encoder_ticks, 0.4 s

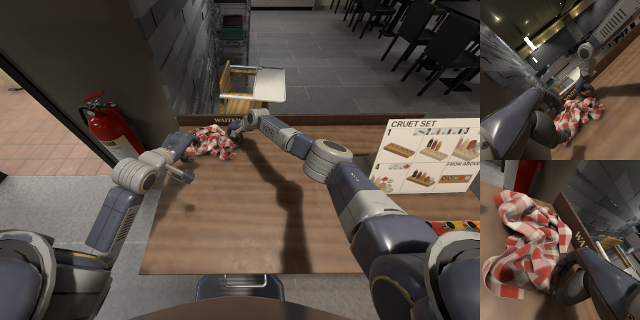R joints -3 66 -76 24 82 -39 -25, 679 21 816, 0 0 -100, 73 68 0, 27, tips 15 25 125, 24 68 125, 6 67 126, -10 40 66, -21 39 60. L joints -97 -29 88 125 23 -57 10, 479 161 982, 41 -13 -90, -86 27 -43, 35, tips 15 -22 124, 24 -71 125, 6 -72 125, -10 -40 66, -21 -39 60. Torso joints 602. Base. Head 0 54. Camera 106 1 1453, 58 0 -81, 0 -100 0
2018,2803,1189,2325,2984,1603,1767,27,15,25,125,24,68,125,6,67,126,-10,40,66,-21,39,60,949,1723,3048,3470,2310,1396,2160,35,15,-22,124,24,-71,125,6,-72,125,-10,-40,66,-21,-39,60,602,0,0,2048,2048,2667

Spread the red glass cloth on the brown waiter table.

2010,2799,1195,2308,2990,1608,1753,23,15,28,124,23,67,125,6,64,125,-10,40,66,-21,39,59,944,1722,3052,3467,2311,1396,2160,35,15,-21,125,24,-71,125,6,-73,125,-10,-41,65,-21,-39,60,601,0,0,2048,2048,2667
